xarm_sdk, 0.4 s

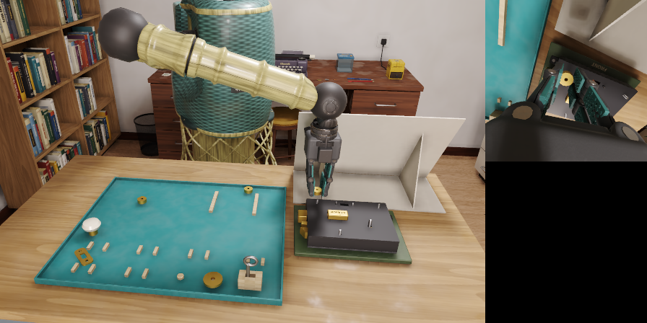R 704 87 106, -1 -1 -100, 25 97 -1, 21. Base. Camera 1492 -305 641, -85 21 -48, 24 97 0
arm.set_servo_cartesian([704.4, 86.9, 105.8, -179.3, -0.5, 165.5])
arm.set_gripper_position(160)
base.move(0.0, 0.0, 0.0)

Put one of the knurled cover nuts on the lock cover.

arm.set_servo_cartesian([734.5, 159.8, 115.0, -179.8, -0.1, 182.4])
arm.set_gripper_position(0)
